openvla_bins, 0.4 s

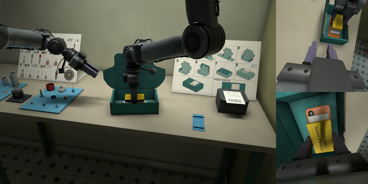R -17 20 995, 2 89 46, 0 46 -89, 54. L -207 -92 1023, 78 56 29, -1 46 -89, 31. Base. Camera 543, -2 -89 -46

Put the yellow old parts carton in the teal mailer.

129 143 136 128 128 128 137 128 128 128 128 128 128 83 128 128 128
